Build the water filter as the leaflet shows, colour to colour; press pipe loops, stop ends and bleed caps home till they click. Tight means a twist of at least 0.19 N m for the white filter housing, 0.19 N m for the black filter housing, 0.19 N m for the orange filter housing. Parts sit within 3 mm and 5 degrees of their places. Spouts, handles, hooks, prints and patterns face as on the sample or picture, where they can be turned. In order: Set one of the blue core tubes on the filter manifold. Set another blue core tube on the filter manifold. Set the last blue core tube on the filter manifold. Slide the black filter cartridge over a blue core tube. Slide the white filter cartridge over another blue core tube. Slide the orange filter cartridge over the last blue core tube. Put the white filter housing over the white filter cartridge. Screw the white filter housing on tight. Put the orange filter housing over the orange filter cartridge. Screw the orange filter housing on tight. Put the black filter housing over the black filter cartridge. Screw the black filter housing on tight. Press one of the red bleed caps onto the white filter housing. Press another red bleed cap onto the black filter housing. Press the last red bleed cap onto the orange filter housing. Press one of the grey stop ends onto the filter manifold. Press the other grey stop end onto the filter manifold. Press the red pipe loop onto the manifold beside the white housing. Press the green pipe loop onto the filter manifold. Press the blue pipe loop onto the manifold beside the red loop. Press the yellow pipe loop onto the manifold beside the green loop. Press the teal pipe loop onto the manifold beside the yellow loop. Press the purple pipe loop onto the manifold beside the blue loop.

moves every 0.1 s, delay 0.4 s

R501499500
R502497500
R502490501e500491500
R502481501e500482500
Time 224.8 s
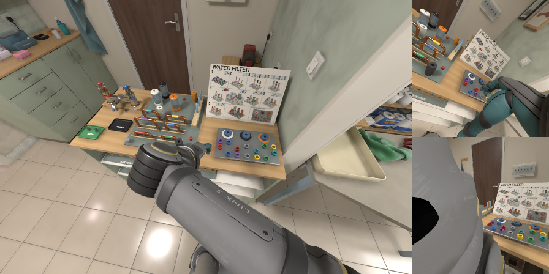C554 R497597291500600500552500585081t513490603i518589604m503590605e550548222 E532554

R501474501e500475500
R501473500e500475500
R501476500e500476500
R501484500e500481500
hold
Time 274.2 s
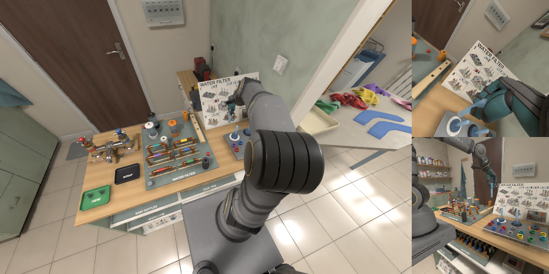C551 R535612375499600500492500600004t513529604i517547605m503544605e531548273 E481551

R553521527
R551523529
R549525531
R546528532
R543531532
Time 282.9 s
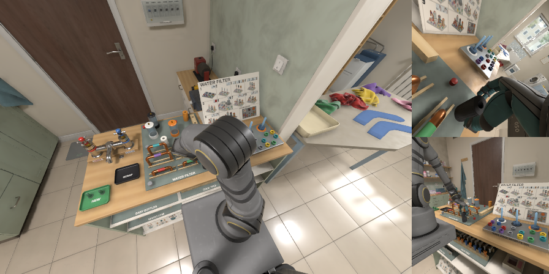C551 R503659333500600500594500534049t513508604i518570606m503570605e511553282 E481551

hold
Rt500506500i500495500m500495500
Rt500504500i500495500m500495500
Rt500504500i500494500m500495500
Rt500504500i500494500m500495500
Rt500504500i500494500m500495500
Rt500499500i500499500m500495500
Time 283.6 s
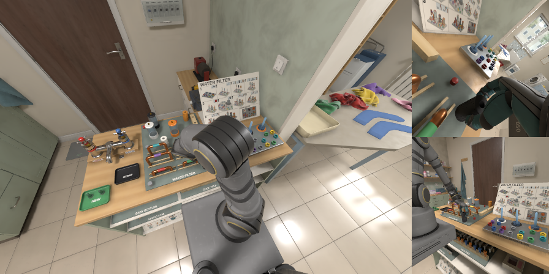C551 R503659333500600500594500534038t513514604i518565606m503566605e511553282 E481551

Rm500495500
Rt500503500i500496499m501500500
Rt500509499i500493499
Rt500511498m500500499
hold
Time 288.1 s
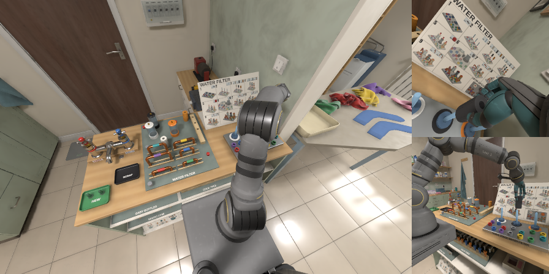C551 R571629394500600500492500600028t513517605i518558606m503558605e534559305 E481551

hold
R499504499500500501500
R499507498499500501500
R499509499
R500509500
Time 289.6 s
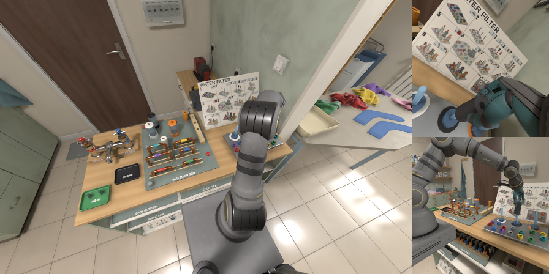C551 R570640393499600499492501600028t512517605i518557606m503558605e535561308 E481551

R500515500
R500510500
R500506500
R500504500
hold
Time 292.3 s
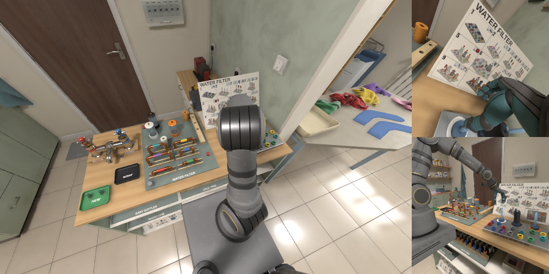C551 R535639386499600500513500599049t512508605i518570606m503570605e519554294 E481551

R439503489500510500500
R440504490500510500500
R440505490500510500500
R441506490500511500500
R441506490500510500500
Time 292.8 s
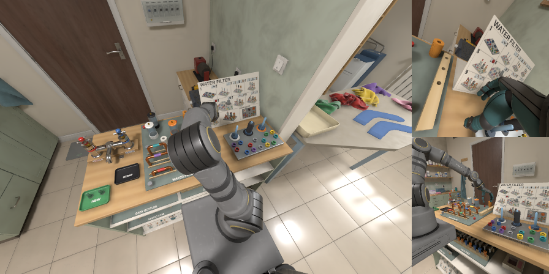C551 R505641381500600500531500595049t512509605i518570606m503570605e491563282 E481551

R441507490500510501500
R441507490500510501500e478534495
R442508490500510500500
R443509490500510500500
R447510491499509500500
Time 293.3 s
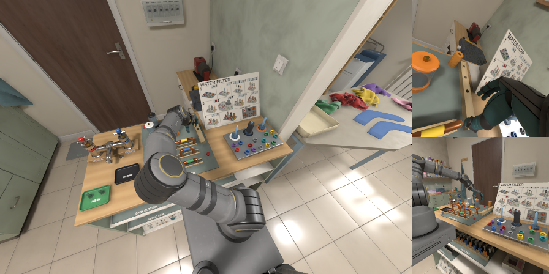C551 R477643375500600500546500589049t512509605i518570606m503570605e477578275 E481551

R453510492499509501500
R464511494500507501500
R475511496500505501500
R487507498
hold
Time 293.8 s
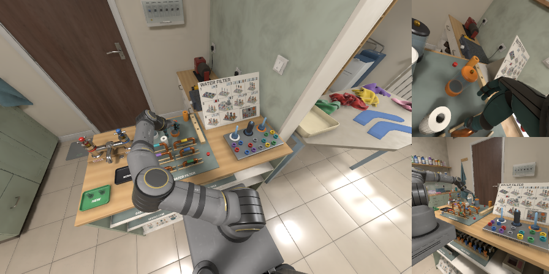C551 R451648370501600500560500580049t512509605i518570606m503570605e470593278 E481551

R501500500500500500500
hold
hold
hold
hold
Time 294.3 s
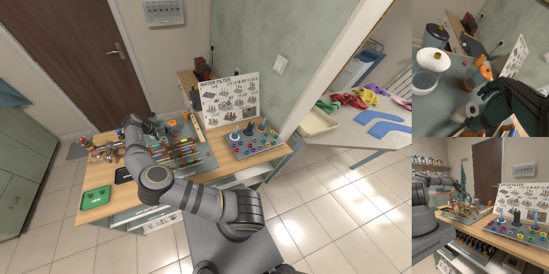C551 R442651369500600500565500576049t512509605i518570606m503570605e469597281 E481551

hold
R502499501
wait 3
R502504499
R503509498
R502512498
R501511500
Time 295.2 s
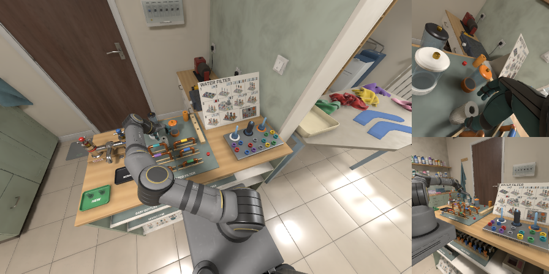C551 R442651369500600500565500576049t512509605i518570606m503570605e469597281 E481551

R501511500
R501511501
R501511500
R501509501
R501506500
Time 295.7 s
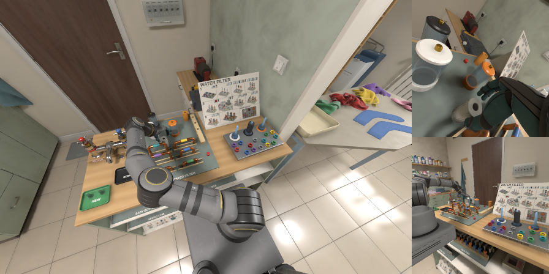C551 R443656368500600500565500576049t512509605i518570606m503570605e469598280 E481551

hold
hold
hold
Rt500502500i500498500m500497500
Rt500504500i500496500m500495500
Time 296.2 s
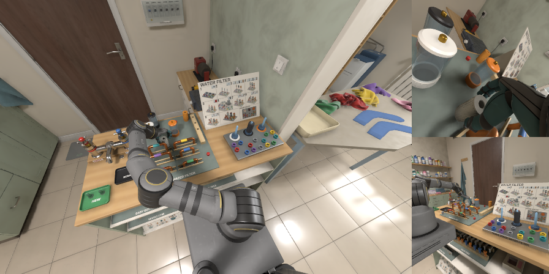C551 R443660368500600500565500576049t512509605i518570606m503570605e468600280 E481551

hold
Rt500504500i500495500m500495500
Rt500504500i500494500m500495500
Rt500504500i500494500m500495500
Rt500504500i500493500m500495500
Rt500505500i500493500m500495500
Rt500505500i500495500m500495500
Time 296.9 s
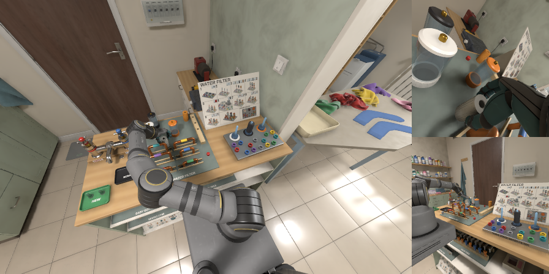C551 R443659368500600500565500576039t513513605i518565606m503564605e468600280 E481551

Rt500501499i500499499m500495500
Rt500505499i500495499m500499500
Rt501510498i500492498m500499499
Rt501512498
Rt501511498
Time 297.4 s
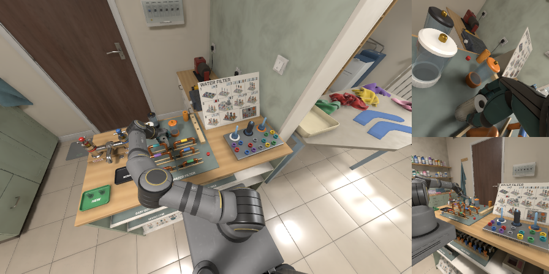C551 R443659368500600500565500576030t512516605i518559606m503558606e468600280 E481551

Rm501498499
R501499501i499492498
hold
hold
hold
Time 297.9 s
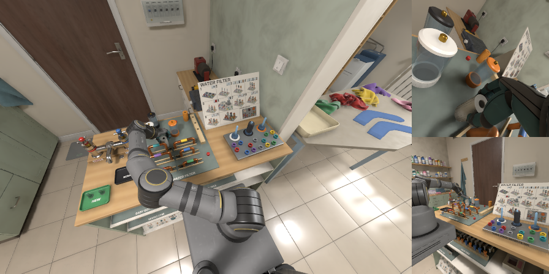C551 R443659368500600500565500576029t512516605i518558606m503558605e468600280 E481551

R501498500
R501495500
R503487502
R508478504
R520471512e504486501
R532468518e506482503
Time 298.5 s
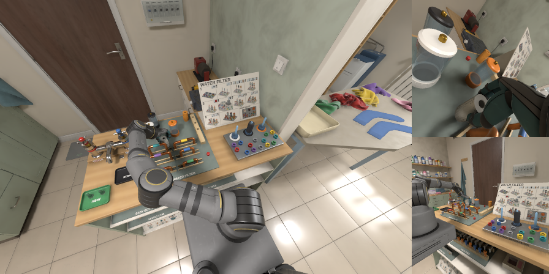C551 R443659368500600500565500576029t512516605i518558606m504558605e468600280 E481551

R543470524500499500500e507481507
R549474525500497500500e509478507
R552477525500493500500e511476506
R553480523500489500500e513473505
R555481521500487500500t501511498
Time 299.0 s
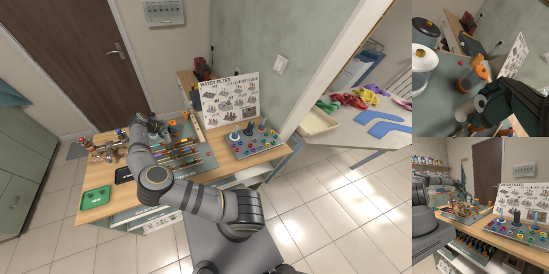C551 R449650372500600500565500576029t512516605i518558606m504558605e470595280 E481551

R556483519500486500500t502512498i500491498m500497499
R558484517500486500500t502513498i500490498
R558485514500485500500
R559486511500485500500
R559486508500485500500
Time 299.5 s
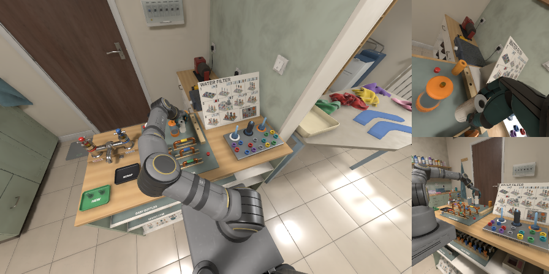C551 R474638384500600500553500585029t513517605i518558606m504558605e477580284 E481551

R560488505501486499500
R560488502501486499500
R560490499500486500500
R560490496500485500500
R561492494500485500500
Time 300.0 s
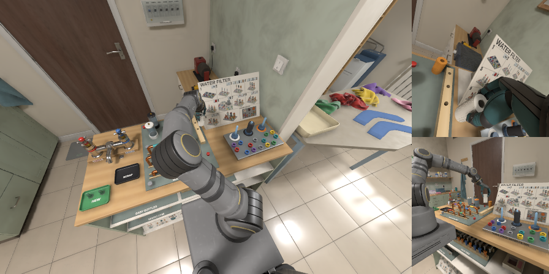C551 R498632389499600499534501594028t513517605i519558606m504558605e490566288 E481551

R559493491500485500500
R555495491500487500500
R549498490500488500500
R538503492500490500500
R528505494500493500500
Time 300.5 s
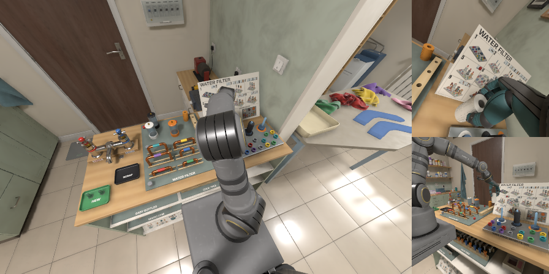C551 R525628389500600500511500599028t513517605i519558606m504558605e513554290 E481551

R515505497500496499500
hold
hold
hold
hold
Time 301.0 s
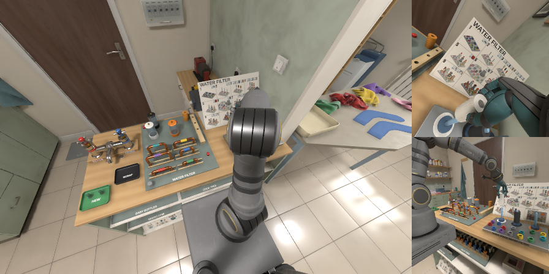C551 R547628385499600500493500600028t513517605i519558606m504558605e526552291 E481551

hold
R500501500
hold
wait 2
R500503501500500501500
R500506501500500502500
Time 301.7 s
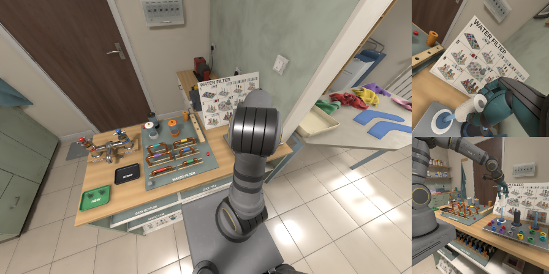C551 R547628384500600500492500600028t513517605i519558606m504558605e526552291 E481551

R500509501
R500510501
R500510501500500501500
R500511500
R500512500e496503507
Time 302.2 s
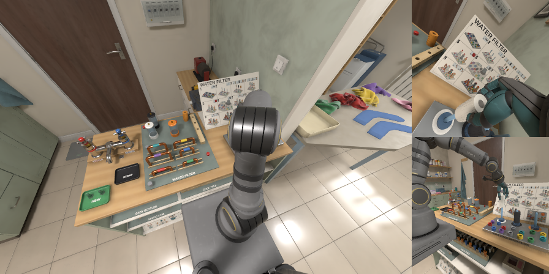C551 R547630385499600500492500600028t513517605i519558606m504558605e526552292 E481551

R500515500e496504508
R500519500
R500524500
R501526500
R500526500
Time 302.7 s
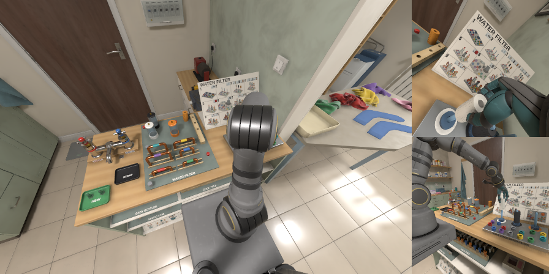C551 R547636385498600500492499600028t513517605i519558606m504558605e525553295 E481551

R500524500
R500521500
R501515500
R501510500
R500506500
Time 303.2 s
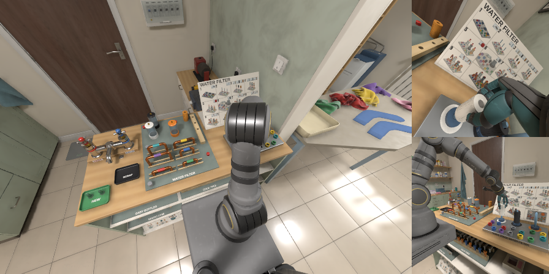C551 R547647384498600500492500600028t513517605i519558606m504558605e526556300 E481551

R500504500
R500502500
hold
hold
Rt502510499i499492498m500498500
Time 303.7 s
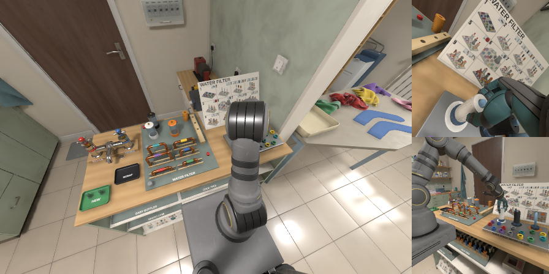C551 R547652384498600500492500600028t513517605i519558606m504558605e526557303 E481551

R500499501t501503500i500497500m500499500
Rt500499500i500501500m500501500
R500497501t500499500i500501500m500502500
R500487500t500498500i500502500m500502500
R498476500t500498500i500502500m500503500
R488468500500499500500t500495500i500507500m500506500
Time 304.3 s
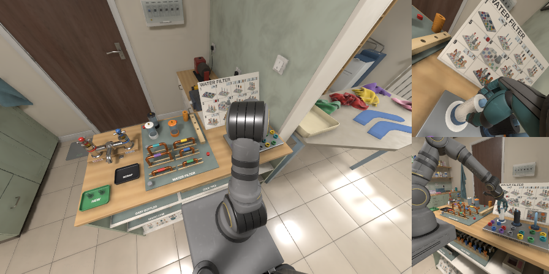C551 R547652384498600500492499600030t513516605i519558606m504558605e526557303 E481551

R475469501500497500500t500492499i500511499m500510500
R459478503501496500500t500495499i499509499
R448489504502496500500i499505499
R442497506502496500500
R441500509502495500500
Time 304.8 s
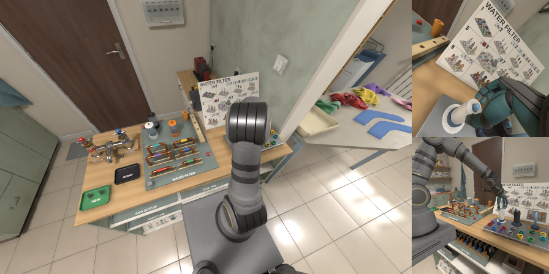C551 R546645384498600500492499600036t513513605i519562606m504561605e526555299 E481551

R442502512501495500500
R443503516502495500500
R444504519502495500500e471513512
R445505523502495500500e469517515
R447505527502496500500
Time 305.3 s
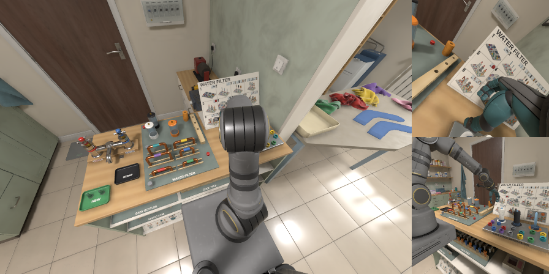C551 R521640387498600503484497599049t513508604i518570605m504570605e519554294 E481551

R450506531502496500500
R453507534502496501500
R455508537502495501500
R458509540502495501500
R461510542502495500500
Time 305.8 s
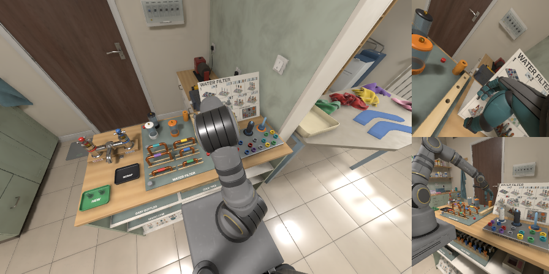C551 R498642395498600505478495597049t513508604i518571605m504570605e508560299 E481551

R466511540502496500500
R471512536502496501500
R479513528502497501500
R486512520502498501500
R494508511
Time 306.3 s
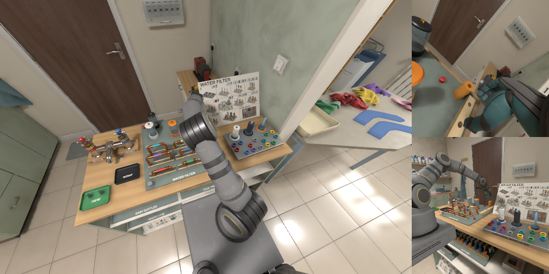C551 R475646414498600507470493595049t513508604i518571605m504570605e496580314 E481551

hold
hold
R501499501
hold
hold
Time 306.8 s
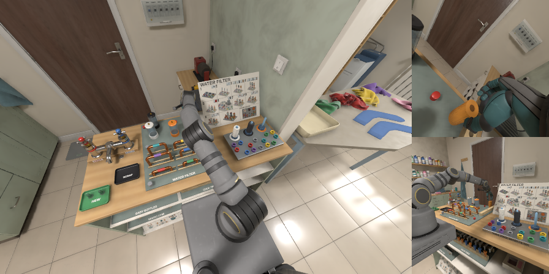C551 R466651423497600509467491594049t513508604i518571605m504570605e497593321 E481551

R501504501500499500500
R502508502
R502511502
R502510502
R500510500
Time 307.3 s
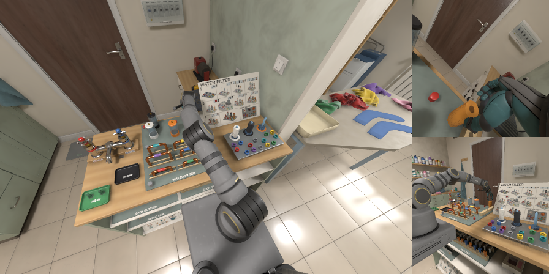C551 R466651424497600509467490594049t513508604i518571605m504570605e497593321 E481551

R500510500
R500510500
R501509500
R501506500
hold
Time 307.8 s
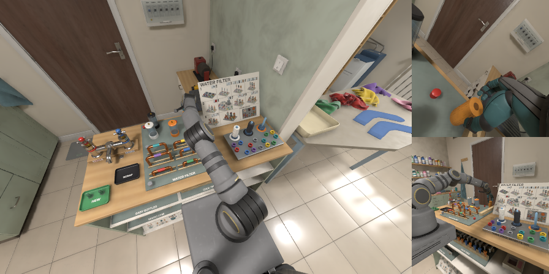C551 R466657424497600509466490594049t513508604i518571605m504570605e497595322 E481551

hold
hold
hold
hold
hold
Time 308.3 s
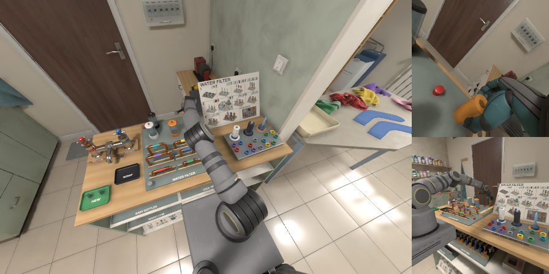C551 R467659424497600509466490594049t513508604i518571605m504570605e497597323 E481551

hold
R501499500
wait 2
Rt499506500i500495500m500495500
hold
Ri500495500m500495500
Rt500504500i500495500m500495500
Rt500504500i500495500m500495500
Ri500495500m500495500
Rt500503500i500495500m500495500
Rt500504500i500495500m500495500
Rt500499500i500501500m500495500
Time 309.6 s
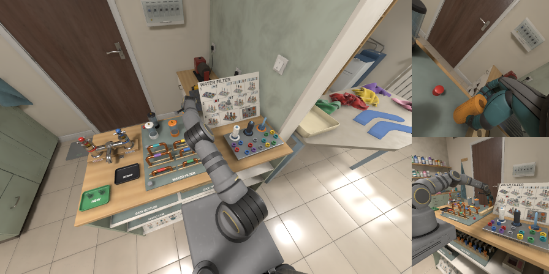C551 R467659424497600509466490594037t512514604i518564605m504563605e497596323 E481551

Rt500501500i500499500m500499500
Rt501506499i500496499m500499499
Rt501509499i500494499
Rt501505499i500497499
Rt500505499i500497499
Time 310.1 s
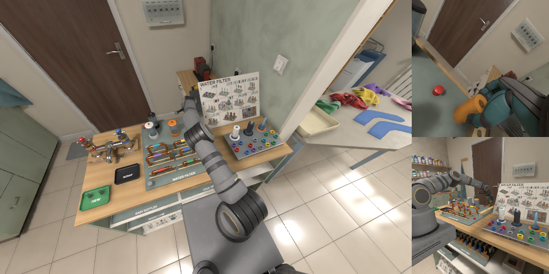C551 R467659425497600509466490594031t512515604i518560606m504557606e497596323 E481551

Rt500506499i499496499m500498499
Rt500507499i499495499
Rt501508499m500497499
hold
R500498500i500495499
R500497500
R501490499
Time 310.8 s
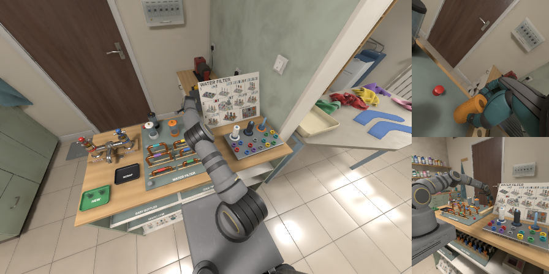C551 R467659424497600509466490594029t512517604i517559605m504558605e497596323 E481551

R502481499
R506468495
R513457488e499466484
R522452480
R530455472t500509499i500494499
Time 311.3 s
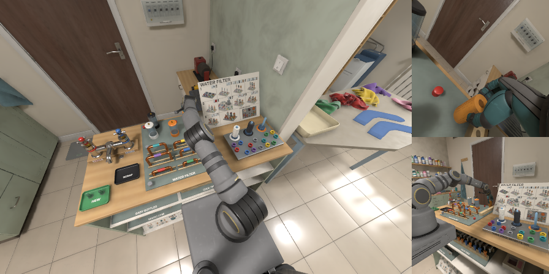C551 R467656424496600509466490594029t513517604i518559605m504558605e497595322 E481551

R537462468t500510499i500493499
R541469464t500511498
R545474464
R547479464
R550482466m500497499
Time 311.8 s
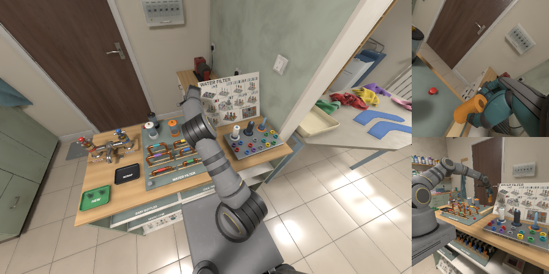C551 R477637415496599510466490594029t512517604i518559605m504558605e500575312 E481551

R552484467
R554486470
R556489473
R558491478
R560492482
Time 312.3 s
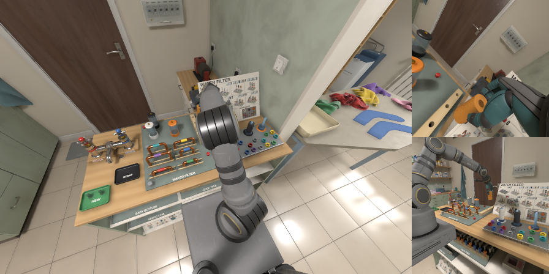C551 R498627399496599510466489593028t512517604i518559605m504558605e513557297 E481551

R561494486
R561496489e511499499
R562497494
R562498499
R563499504
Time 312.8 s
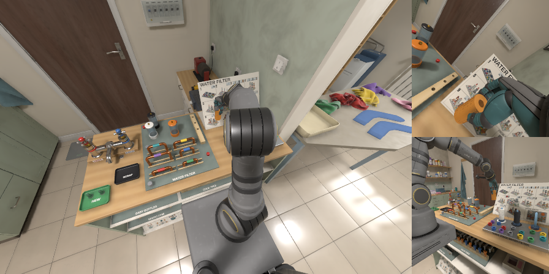C551 R525623389496599509466490593028t512517604i518559605m504558605e525551289 E481551

R562501507
R561502511
R560503514
R559504517
R559505519
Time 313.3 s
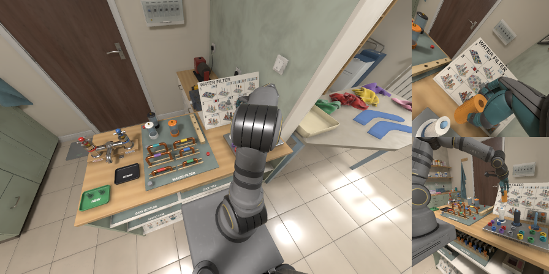C551 R550622389496600509466490593028t512517604i518559605m503558605e528553294 E481551

R556507520
R551508520
R542509517
R531510513
R519509508501501499500
